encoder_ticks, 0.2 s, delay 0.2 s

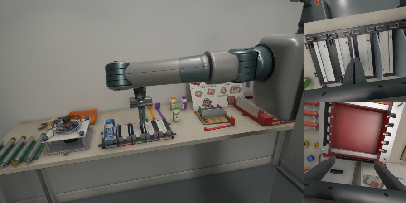R joints 96 49 -103 103 -88 81 -127, 603 -300 169, 0 0 -100, 0 100 0, 128. L joints 86 84 -106 106 -96 71 -157, 451 567 67, 0 0 -100, 1 100 0, 3. Torso joints 791. Base. Camera -518 655 601, 91 -15 -38, -18 -98 -6
3141,2610,877,3215,1047,2970,598,128,3025,3003,841,3254,953,2853,259,3,791,0,0,2048

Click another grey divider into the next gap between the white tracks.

3141,2605,877,3207,1049,2971,595,128,3009,2993,832,3241,950,2828,257,0,789,0,0,2048
